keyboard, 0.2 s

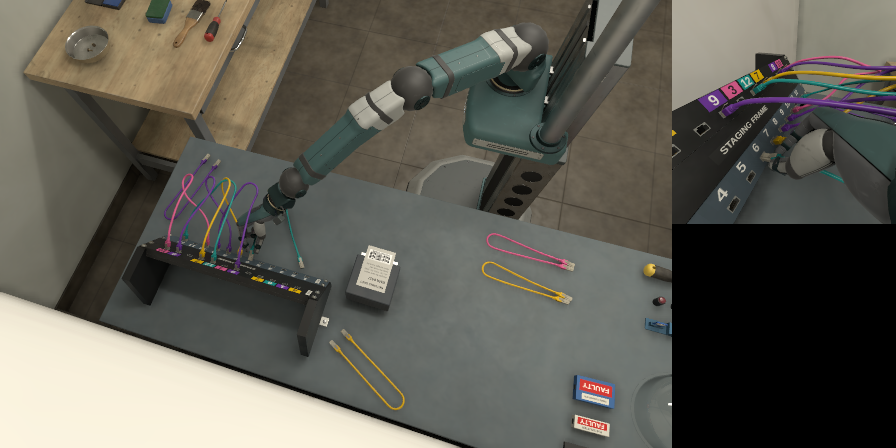R -290 1179 414, -9 77 -63, -97 7 23, 1, tips 16 36 125, 16 59 126, 7 45 64. Base. Camera 2090, -5 93 38, 100 5 0

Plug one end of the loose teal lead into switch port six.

> a1 r1 s1 x1
